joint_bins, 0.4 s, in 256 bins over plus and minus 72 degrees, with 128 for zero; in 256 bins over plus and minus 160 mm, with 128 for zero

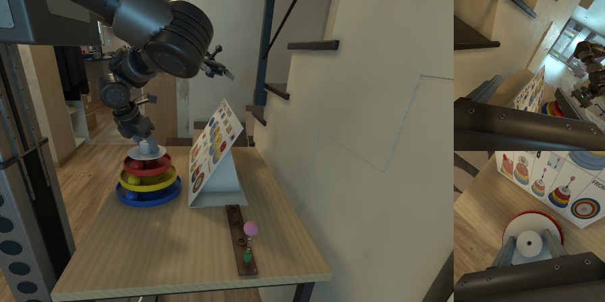R joints 68 2 -122 124 -60 -62 -28, 293 -1 158, 29 35 -89, 77 -64 0, 58. L joints 31 55 -23 83 -60 37 -132, 553 332 362, 33 -92 -23, -89 -38 24, 110. Torso joints 901. Camera 439 -721 459, 14 91 -40, 99 -13 6

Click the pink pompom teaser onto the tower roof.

135 121 127 136 112 130 153 134 128 128 128 128 128 128 128 255 128
